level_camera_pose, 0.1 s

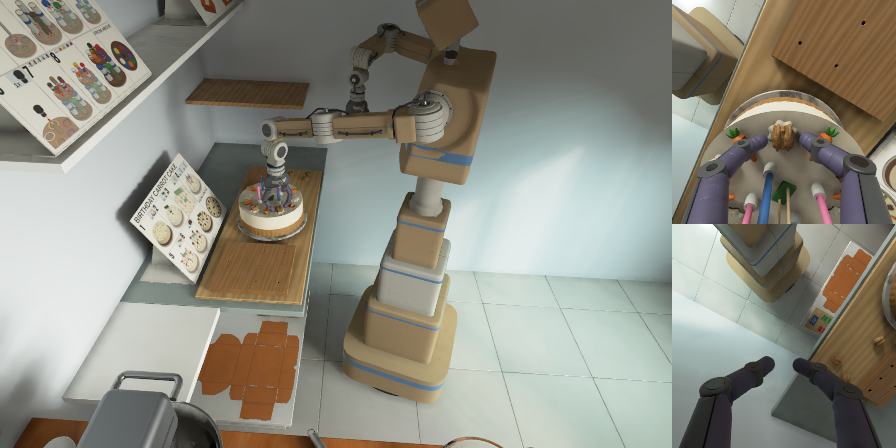R 100 789 1604, 0 100 0, -92 0 -40, 19, tips 0 -18 146, 0 17 146. L -187 912 1247, 0 100 0, -88 0 -47, 34, tips 0 26 146, 0 -25 147. Base. Camera 1893, 2 62 78, 100 -3 0
R525697651500600500408500460019t500500500i500500500 L453728562500600500412500453034t500500500i500500500 B500500500

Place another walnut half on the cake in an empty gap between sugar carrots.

L453726562i500499500
